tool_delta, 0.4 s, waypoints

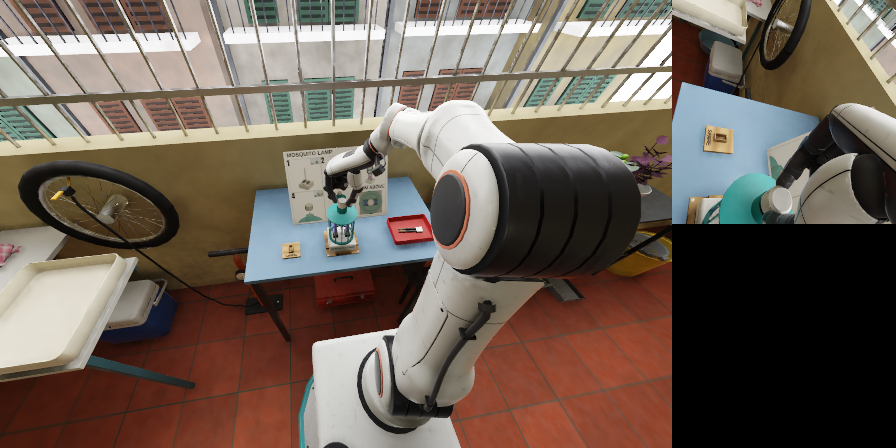R 20 503 545, 1 100 -2, -93 1 37, 12, tips 21 43 176, 22 90 177, 9 62 95, -14 58 84, -30 58 76. Base. Head -9 49. Camera 1615, 0 75 66, 100 0 0

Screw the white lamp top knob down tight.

R500500501498498558488t501513497i502487497m500501495r499501495l500501497 E500500
